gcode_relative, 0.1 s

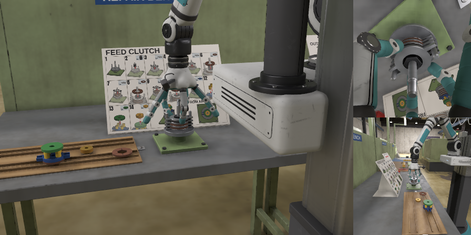R 498 208 87, 0 0 -100, 100 4 0, 50, tips 0 -33 146, 105 -34 136, 20 27 146, -19 26 146, -104 -34 136. Base. Camera -495 430 406, 93 -20 -30, -22 -98 -1

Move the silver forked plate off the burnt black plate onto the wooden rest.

G91 G1 X0.2 Y0.1 Z10.7 A0.0 B0.0 C0.0 S35.5
M100 (little) 1.8 0.6 1.0
